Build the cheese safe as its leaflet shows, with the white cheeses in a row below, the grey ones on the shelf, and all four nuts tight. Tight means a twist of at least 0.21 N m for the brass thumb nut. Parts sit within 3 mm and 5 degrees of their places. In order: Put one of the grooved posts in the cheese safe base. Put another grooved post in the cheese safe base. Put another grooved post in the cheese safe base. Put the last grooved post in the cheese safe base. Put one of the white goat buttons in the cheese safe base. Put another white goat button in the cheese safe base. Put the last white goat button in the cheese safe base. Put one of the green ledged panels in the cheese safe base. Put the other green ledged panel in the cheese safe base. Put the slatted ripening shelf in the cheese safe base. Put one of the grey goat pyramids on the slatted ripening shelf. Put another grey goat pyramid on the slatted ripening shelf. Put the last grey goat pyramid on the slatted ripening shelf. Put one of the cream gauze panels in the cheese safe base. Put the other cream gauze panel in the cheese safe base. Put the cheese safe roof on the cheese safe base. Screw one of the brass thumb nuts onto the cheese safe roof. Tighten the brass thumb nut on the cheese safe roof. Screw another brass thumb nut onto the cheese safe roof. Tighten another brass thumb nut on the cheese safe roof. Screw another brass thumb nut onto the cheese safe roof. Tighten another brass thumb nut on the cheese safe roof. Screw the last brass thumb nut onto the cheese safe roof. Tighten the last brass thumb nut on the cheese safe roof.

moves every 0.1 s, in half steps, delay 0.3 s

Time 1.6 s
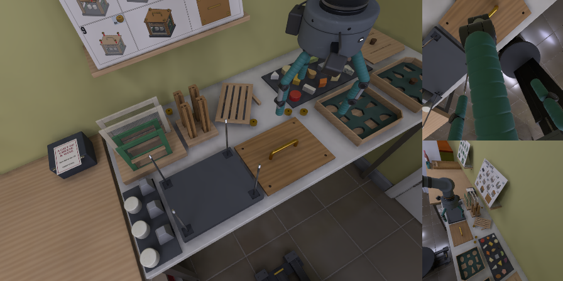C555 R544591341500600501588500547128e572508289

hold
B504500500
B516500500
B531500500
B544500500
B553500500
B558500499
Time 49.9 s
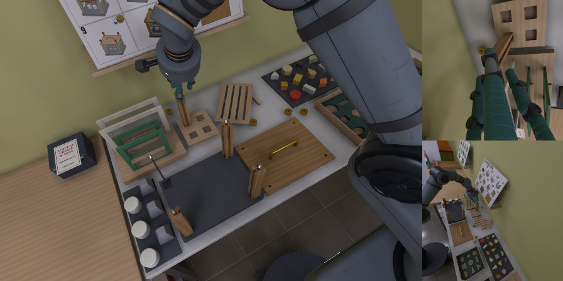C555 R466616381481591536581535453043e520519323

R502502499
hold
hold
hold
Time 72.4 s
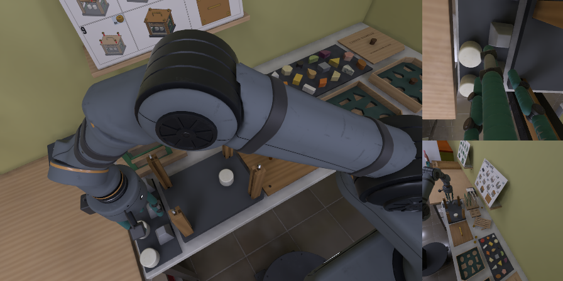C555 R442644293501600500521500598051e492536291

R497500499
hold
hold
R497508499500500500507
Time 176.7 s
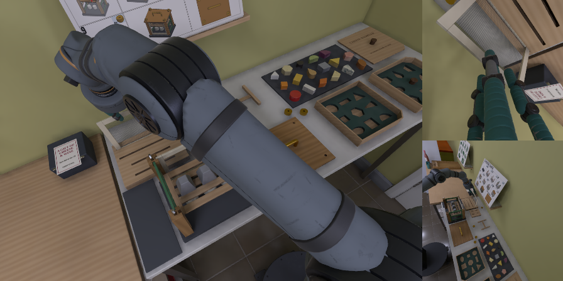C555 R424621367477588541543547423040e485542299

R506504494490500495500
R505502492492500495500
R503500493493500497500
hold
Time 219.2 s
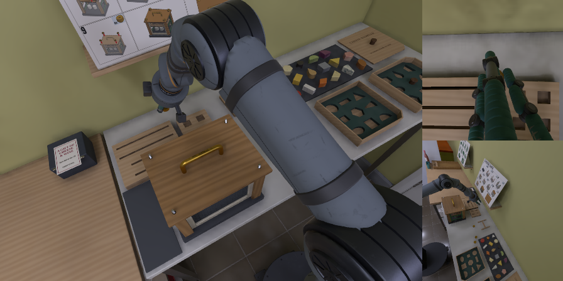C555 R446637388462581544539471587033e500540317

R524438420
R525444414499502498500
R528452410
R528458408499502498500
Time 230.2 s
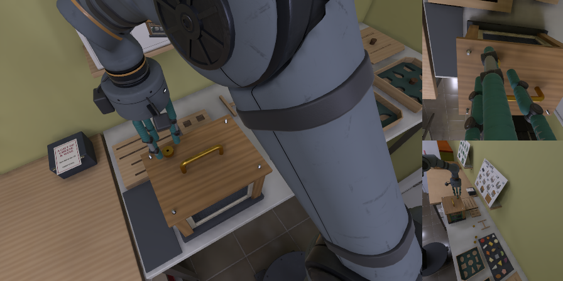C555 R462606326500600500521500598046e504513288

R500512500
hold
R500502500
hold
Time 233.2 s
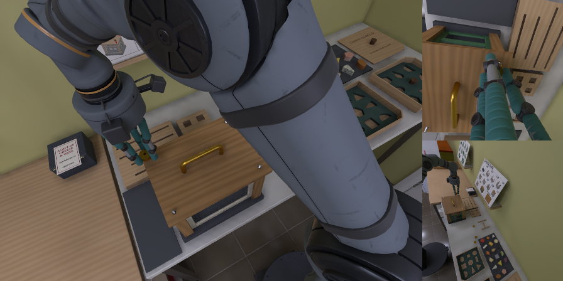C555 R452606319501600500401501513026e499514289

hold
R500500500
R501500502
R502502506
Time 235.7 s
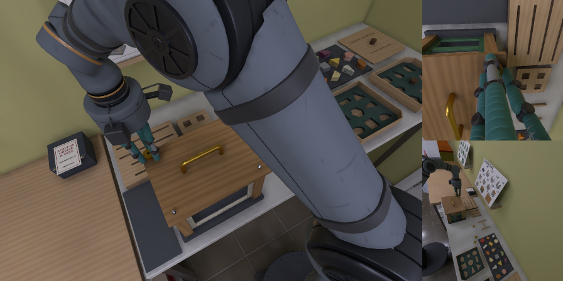C555 R451612323500600500410500544026e497517293

R498504501502612499500
R498504501502612499500
R498504501502612499500
R498504501502612499500
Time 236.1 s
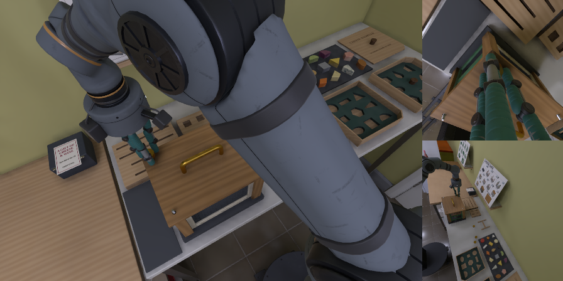C555 R451612323500600500471500596026e496518290

R498504501502612499500e494514487
R498504501502612499500
R498504501502612499500
R500504500500612500500
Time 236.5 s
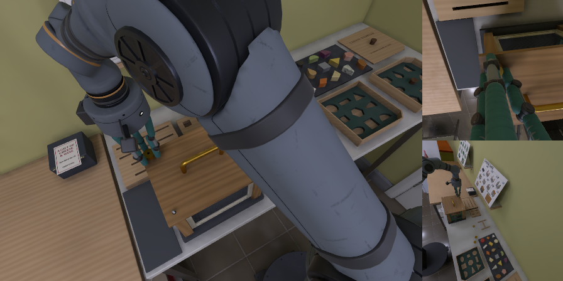C555 R451612323500600500550500586026e495520289

R500504500500612500500
R500504500502610499500
R500504500502610499500
R500504500500612500500e496518493
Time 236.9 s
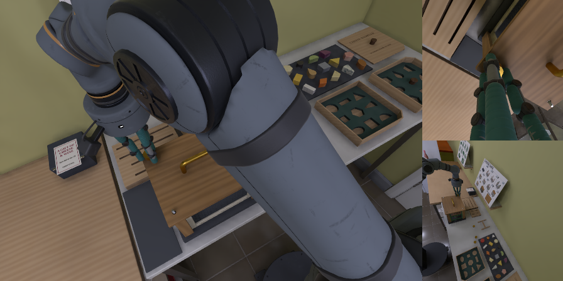C555 R451612323500600500598500522026e495522287

R500504500500612500500
R499504498501612497500
R499504498501612497500
R499504498502612499500
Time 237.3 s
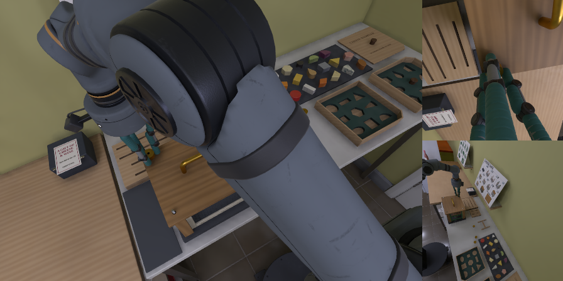C555 R451612323499600500582501443026e495524286

R499504498500612500500
R499504498500612500500
R499504498501612497500e497520492
R496504498499612498500
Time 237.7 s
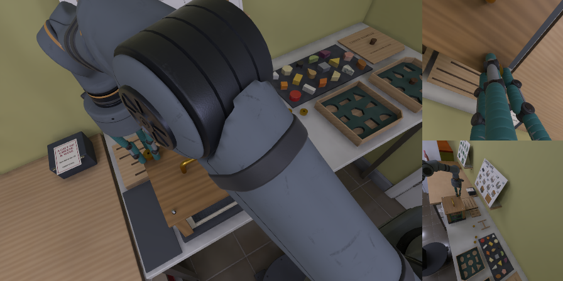C555 R451613324500600500514500401026e494527284

R496504498500606500500
R496504498500566500500
R496504498500524500500
hold
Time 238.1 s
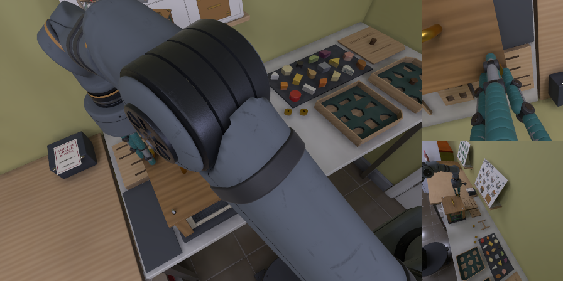C555 R452613324500600500437500422026e494530284

hold
R498500501
hold
hold
hold
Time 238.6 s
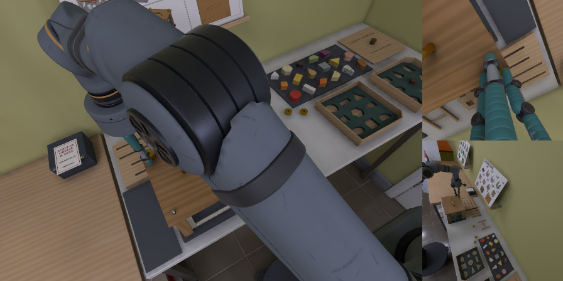C555 R452613324500600500423500436026e494531283

R500500500
hold
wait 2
R500500500500500500515
R500500500500500500509
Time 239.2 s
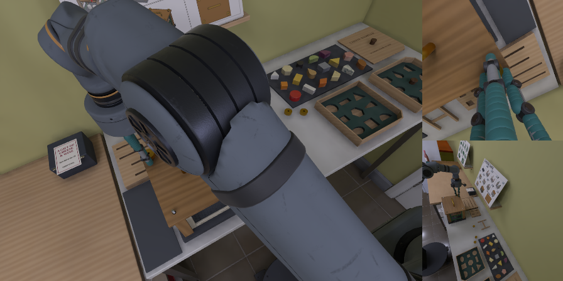C555 R452613324500600500423500436026e494530283

hold
hold
hold
R498502501500472500500
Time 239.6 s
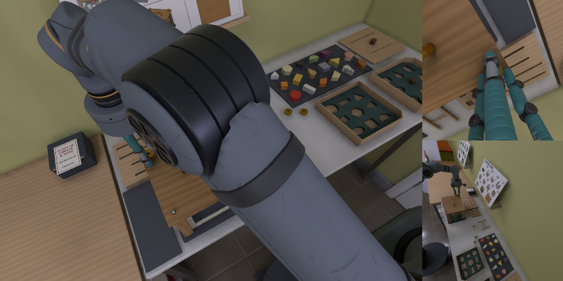C555 R452613323500600500423500436035e494530283

R497502499500426500500
R497502499500396500500
R499502498500388500500
R500500500500386500500
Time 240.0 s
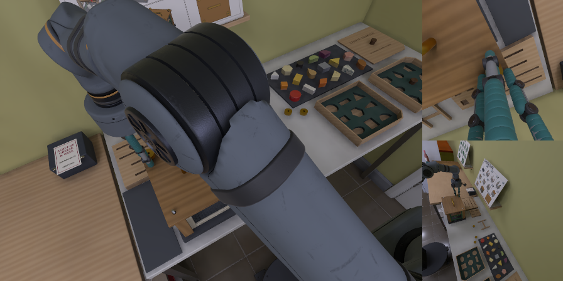C555 R451613324500600500434500425035e494530283

R502498499498386501500
R502500499498386501500
R500500500498386501500e501494504
R500498500500386500500
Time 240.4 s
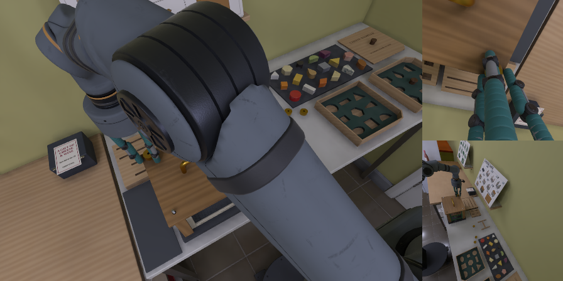C555 R451613323500600500512500401035e494527284

R500498500500388500500
R500500500498388501500
R500500500498386501500
R500500500500386500500
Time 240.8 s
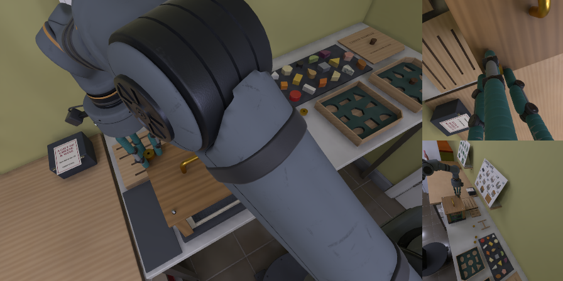C555 R451613323500600500583500444035e494525285

R500498500500388500500
R500498500497388499500
R501498502498388501500
R501500502498388501500e502496503
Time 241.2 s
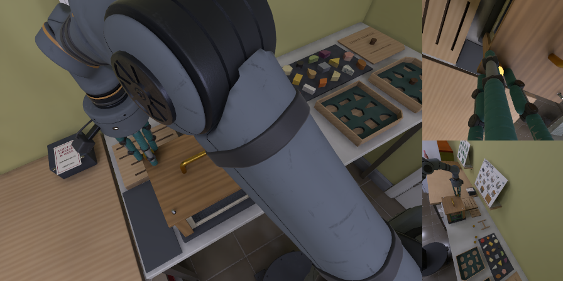C555 R451613323500600501597500525035e495522287

R500500500498388501500
R499500498500388500500
R500500500500386500500
R501498502499386498500
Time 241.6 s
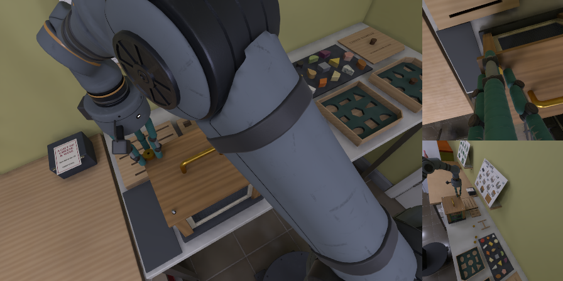C555 R451612324500600500546500589035e495520288

R503500501497388499500
R500500500498388501500
R500500500498386501500
R499498498500386500500
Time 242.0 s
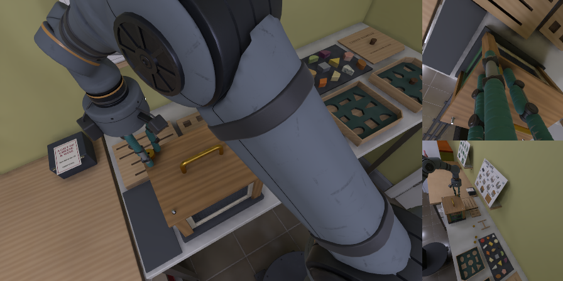C555 R451612323500600500464500593035e496518290

R500500500500386500500
R500500500498388501500e503498505
R500498500498388501500
R499498498500416500500
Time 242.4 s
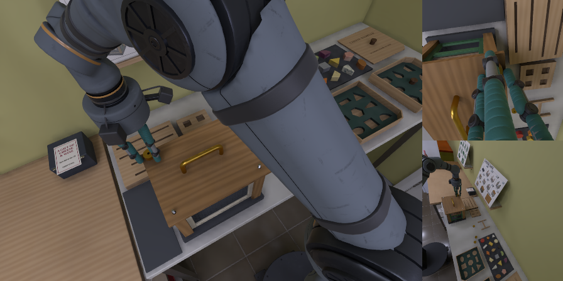C555 R451612323500600501406500534035e497517292

R500500500500460500500
hold
hold
R500500500500502500466
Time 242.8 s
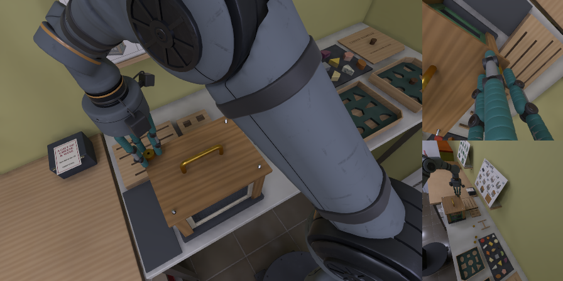C555 R451612323500600501406500467035e497516293

R500500500500508500500
R500500500500516500500
R500500500500534500500
R500500500500554500500
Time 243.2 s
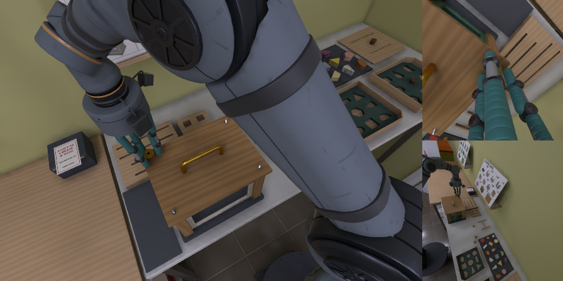C555 R451612323500600500406500466031e497516294

R500500500500578500500
R500500500502598499500
R500500500502606499500
R500500500500608500500
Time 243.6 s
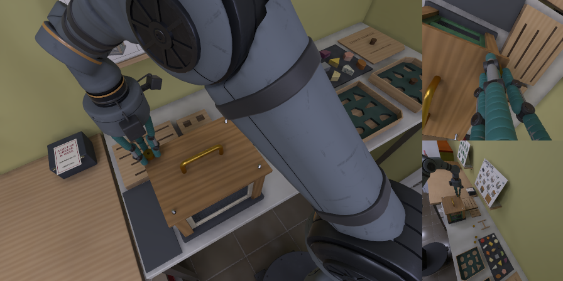C555 R451612323500600500400500498026e497516293

R500500500500608500500e494510487
R500500500501608497500
R500500500502608499500
R500500500502608499500
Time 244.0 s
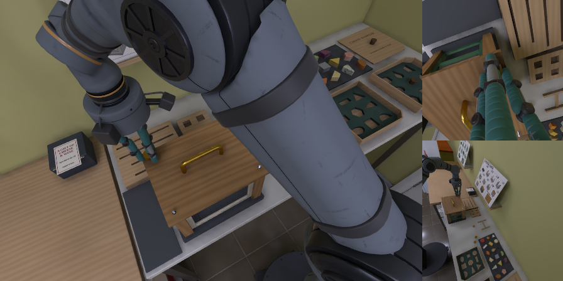C555 R451612323500600500428500569026e497517292

R499500498500608500500
R499500498500608500500
R499500498502608499500
R499500498502608499500
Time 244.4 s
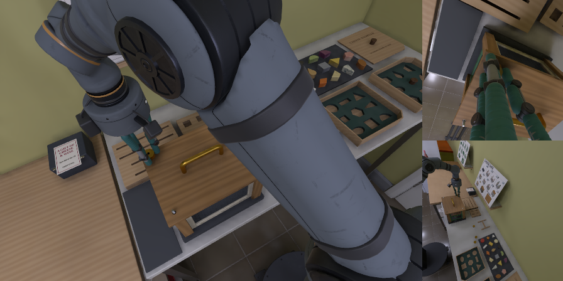C555 R451612323500600500500500600026e496519290

R499500498502608499500
R499500498500608500500e495516489
R499500498500608500500
R497500499502606499500
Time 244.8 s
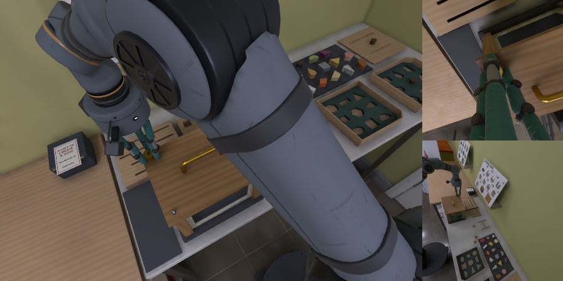C555 R451612323500600500572500569026e495520288

R497500499502606499500
R497500499502608499500
R497500499502608499500
R497500499502608499500
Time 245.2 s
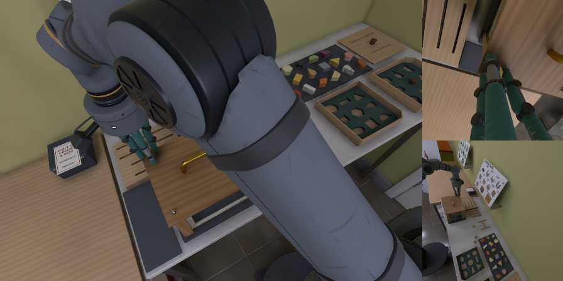C555 R452612323500600500600500496026e495523287

R497500499502608499500
R497500499502608499500
R497500499502608499500
R497500499502608499500e496518493
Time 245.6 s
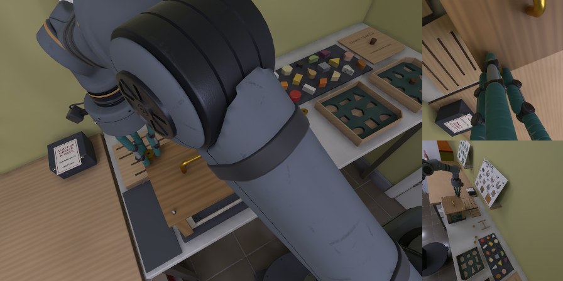C555 R452612323500600500566500425026e494525285

R497500499502608499500
R497500499502608499500
R497500499502608499500
R498500501500600500500
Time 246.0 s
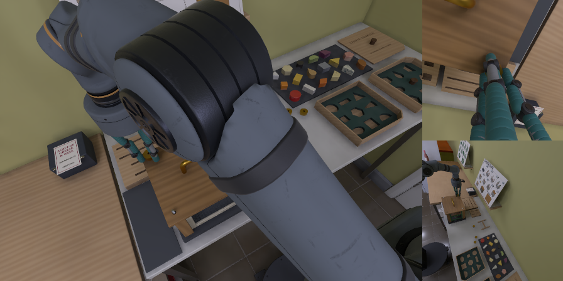C555 R452612323500600500491500400026e494527284

R498500501500562500500
R498498501500522500500
R498498501500504500500
hold
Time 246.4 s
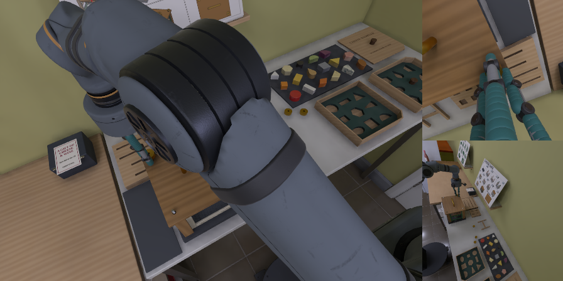C555 R451612323500600500426500433026e494530283

R498498501500500500514
R498498501500500500509
hold
R500502500
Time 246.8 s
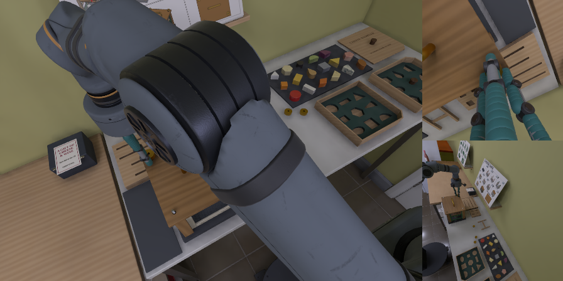C555 R451612323500600500423500436026e494530283

R500502500500492500500
R500500500500452500500
R500500500500410500500
R500500500500390500500e498492504
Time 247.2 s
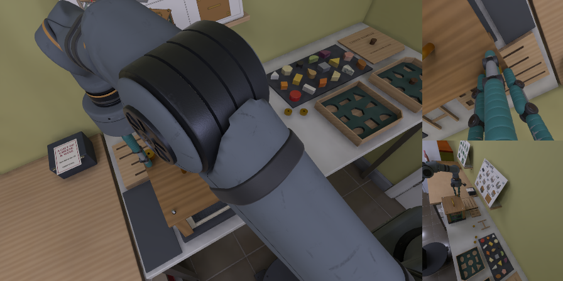C555 R451612323500600500423500436035e494530283

R500500500500386500500
R502500499498386501500
R502500499498386501500
R501500502500386500500
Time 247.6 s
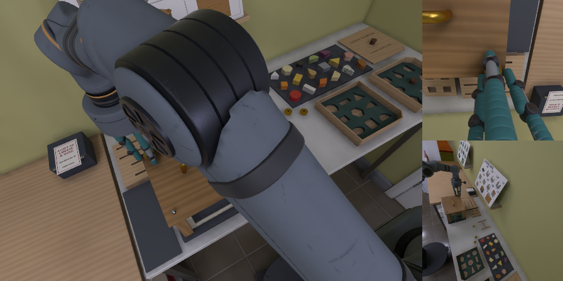C555 R451612323500600500478500402035e494528284

R500500500500386500500
R500500500498386501500
R500498500498386501500e501496504
R501500502498386501500
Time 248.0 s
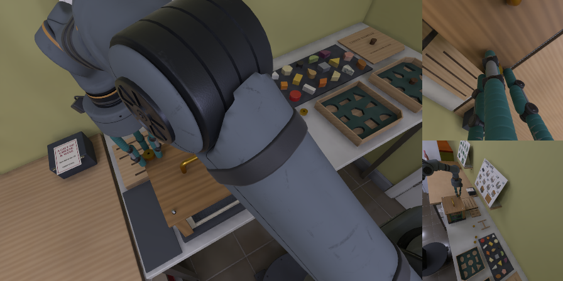C555 R451612323500600501560500420035e494525285

R499500498500386500500
R500500500500388500500
R500500500498388501500
R501500502497388499500
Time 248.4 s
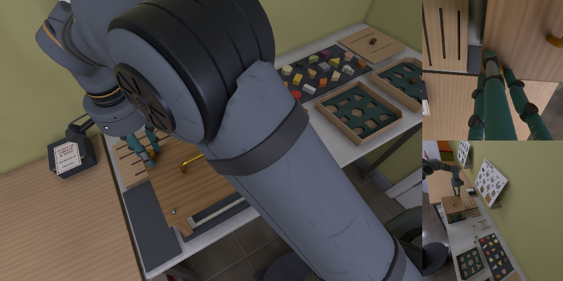C555 R451612323500600500600500492035e495523286

R500498500500390500500
R500500500498388501500
R502500499498386501500
R501500502498386501500
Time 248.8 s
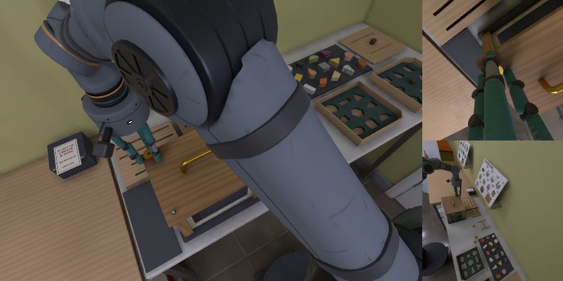C555 R451612323500600500573500569035e495521288

R500500500500388500500e501496504
R500500500500388500500
R499500498500386500500
R500500500497386499500
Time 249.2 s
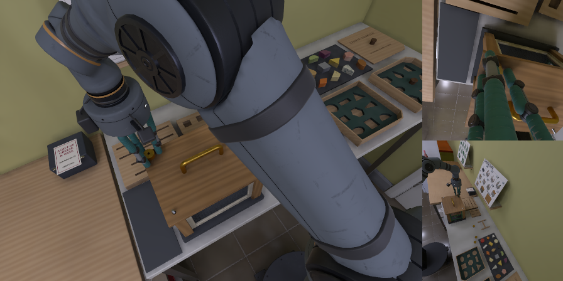C555 R451612323500600500496500600035e496519290

R501500502497386499500
R501500502498386501500
R502500499500388500500
R500500500500388500500e502498503
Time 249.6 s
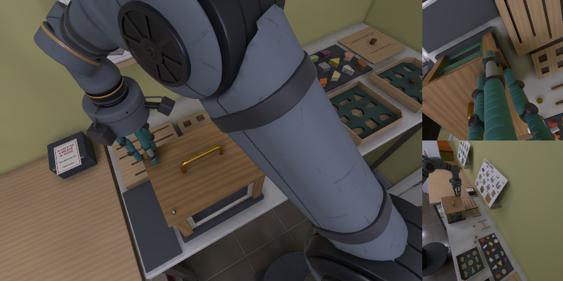C555 R451612323500600500422500563035e496517291

R500500500498394501500
R500500500498432501500
R500500500500476500500
hold
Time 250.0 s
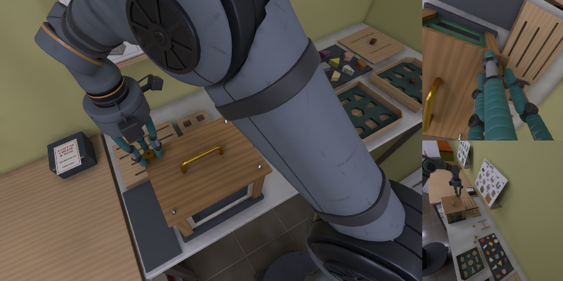C555 R451612323500600500401500484035e497517293

hold
hold
R501500502500508500466
R501500502500516500500
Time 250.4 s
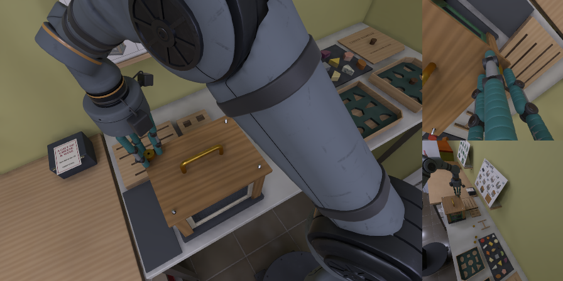C555 R451612323500600500406500465035e497516294

R500500500500534500500
R499500498500554500500
R499500498500578500500
R499500498500596500500
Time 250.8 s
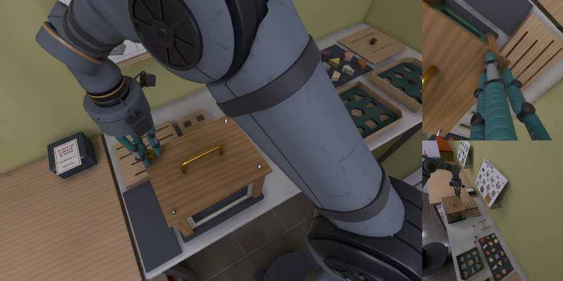C555 R451612323500600500404500473027e497516294

R497500499502606499500
R497500499502608499500e493508486
R497500499502608499500
R497500499502608499500
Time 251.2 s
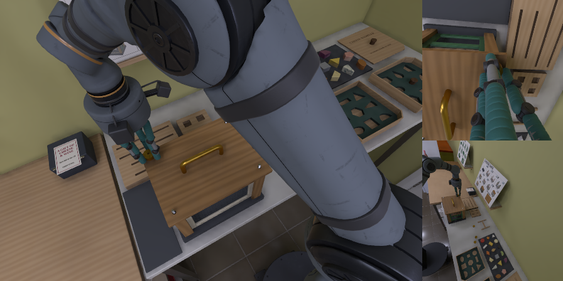C555 R451612323500600500406500534026e497517293

R498500501502608499500
R498500501502608499500
R498500501502608499500
R498500501502608499500
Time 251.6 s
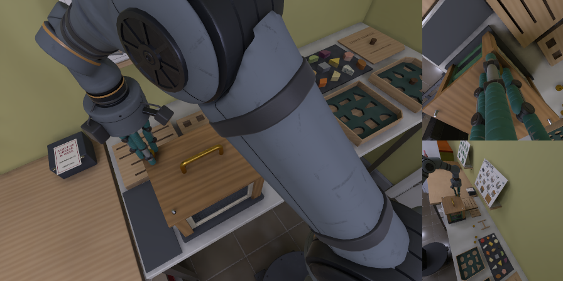C555 R451612323500600500460500592026e496518291

R498500501502608499500e496512486
R498500501502608499500
R498500501502610499500
R498500501502608499500
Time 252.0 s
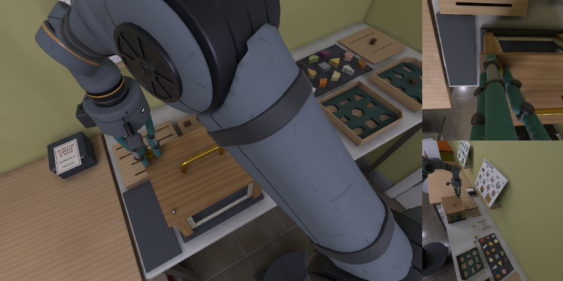C555 R451612323500600499538500592026e495519289

R500500500502606499500
R500500500502606499500
R500500500502608499500
R500500500502608499500
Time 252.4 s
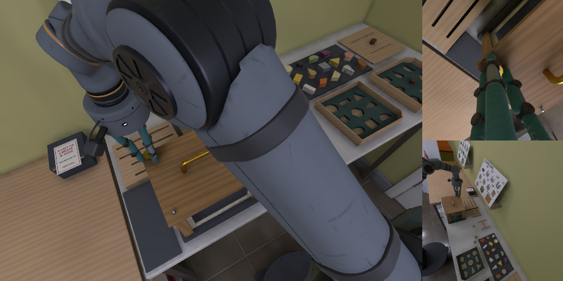C555 R451612323500600499593500536026e495522288

R500500500502608499500
R500500500502608499500e496516491
R499500498501608497500
R499500498501608497500
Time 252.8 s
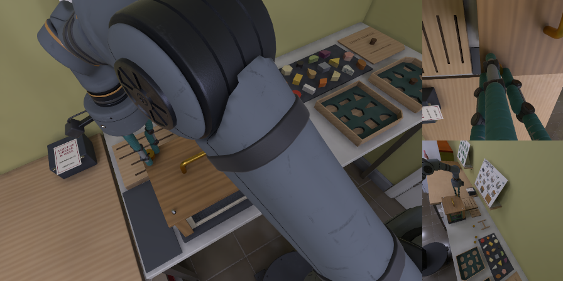C555 R451612323499600499591500458026e495523286

R499500498501608497500
R499500498502608499500
R499500498502608499500
R499500498501610497500
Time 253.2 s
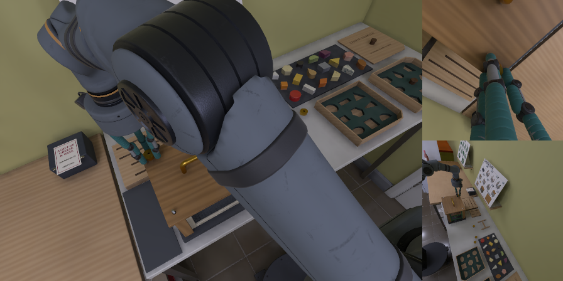C555 R451612324500600500532500405026e494526285

R497500499501610497500e495520496
R497500499501600497500
R496500498500562500500
R496500498500524500500
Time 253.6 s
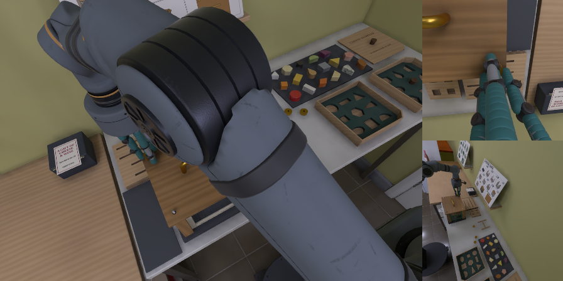C555 R452612324500600500453500412026e494528284

hold
hold
R496500498500498500514
R496500498500498500509
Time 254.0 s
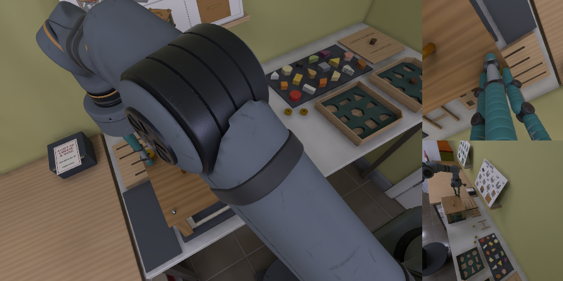C555 R452612324500600500423500436026e494530283

hold
hold
R503500501500492500500
R501500502500452500500
